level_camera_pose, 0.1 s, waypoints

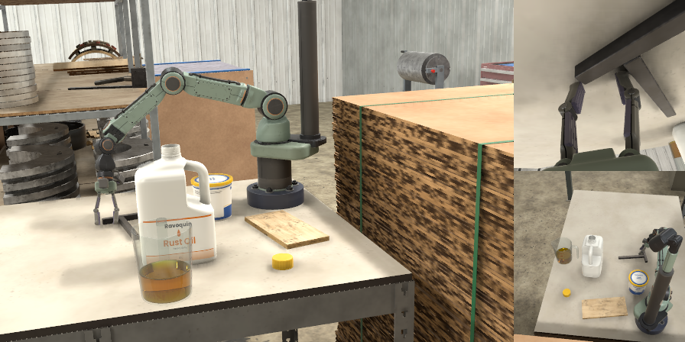R -434 523 1643, 2 93 -37, 100 0 5, 37. Camera 1518, -1 24 97, 100 4 0
R392631661502593463600500505037

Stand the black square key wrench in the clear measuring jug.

R392628661502593463600500504036
